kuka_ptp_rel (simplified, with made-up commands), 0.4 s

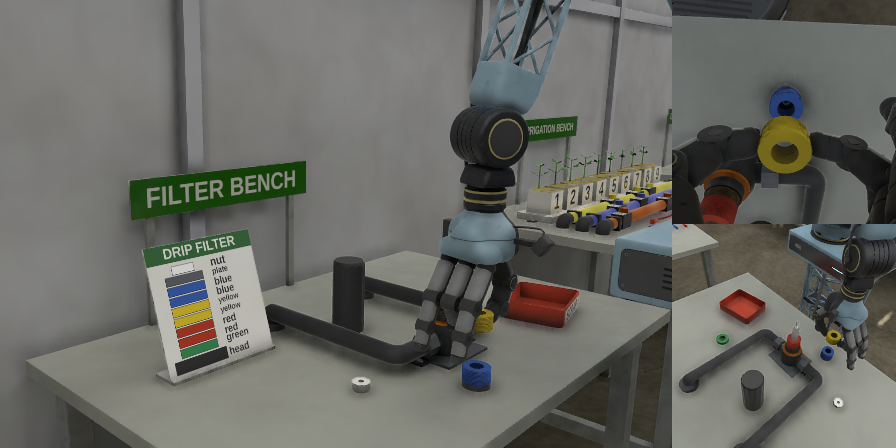R joints -32 23 17 141 -21 19 -25, 334 297 92, 0 0 -100, -5 100 0, 37, tips 0 -31 158, 30 95 176, 0 30 159, -30 96 176. Torso joints 510. Camera -202 1107 448, 70 -68 -21, -69 -72 1

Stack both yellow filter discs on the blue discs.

PTP_REL {A1 -6.65, A2 6.38, A3 -6.67, A4 -0.16, A5 -4.32, A6 -6.82, A7 4.85}
GRIP(22.1)
